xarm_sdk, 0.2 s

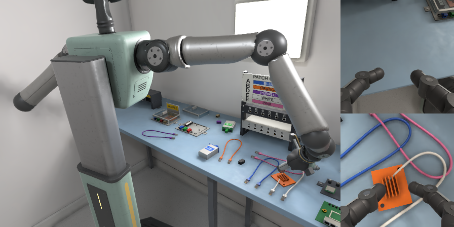R 206 -678 60, 47 33 -82, 63 -78 5, 28, tips 0 -24 145, 23 99 132, 0 22 146, -23 103 129. L 344 440 168, 61 -35 -71, -50 -86 -1, 34, tips 0 27 145, 23 -96 135, 0 -25 147, -23 -100 131. Base. Camera -632 -690 660, 77 49 -40, 50 -86 -9
right.set_servo_cartesian([206.4, -677.7, 59.8, 176.2, -35.0, 41.1])
right.set_gripper_position(192)
right.move_thumb(0.0, -24.0, 144.6)
right.move_index(23.0, 99.4, 132.0)
right.move_middle(0.0, 22.2, 146.3)
right.move_ring(-23.0, 102.6, 129.1)
left.set_servo_cartesian([344.0, 439.9, 168.5, -179.6, -45.0, -30.5])
left.set_gripper_position(228)
left.move_thumb(0.0, 26.7, 145.1)
left.move_index(23.0, -96.2, 134.6)
left.move_middle(0.0, -24.8, 146.8)
left.move_ring(-23.0, -100.4, 131.2)
base.move(0.0, 0.0, 0.0)

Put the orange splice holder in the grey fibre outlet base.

right.set_servo_cartesian([206.1, -676.3, 58.4, 175.8, -35.0, 41.3])
right.set_gripper_position(191)
right.move_thumb(0.0, -23.1, 144.3)
right.move_index(23.0, 102.8, 128.7)
right.move_middle(0.0, 22.4, 146.3)
right.move_ring(-23.0, 102.4, 128.9)
left.set_gripper_position(231)
left.move_thumb(0.0, 26.9, 145.0)
left.move_index(23.0, -100.1, 130.9)
left.move_middle(0.0, -24.9, 146.7)
left.move_ring(-23.0, -102.9, 128.6)
base.move(0.0, -0.1, 0.0)
